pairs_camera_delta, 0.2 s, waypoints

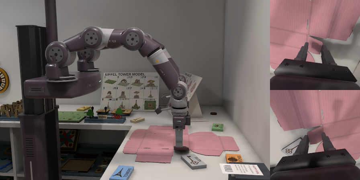R 186 217 1221, 4 97 23, 16 -23 96, 45. L 237 172 1521, 1 100 5, 17 -6 98, 45. Base. Camera 1208, -2 -99 -15

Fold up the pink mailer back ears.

R: position x=+0 y=+27 z=-11 rotation rx=+1.0 ry=-0.1 rz=+0.1 grip=-1 | L: position x=+5 y=+22 z=+18 rotation rx=-0.2 ry=+0.0 rz=+0.2 grip=-2 | base forward=+0 left=+1 turn_left=+0.0
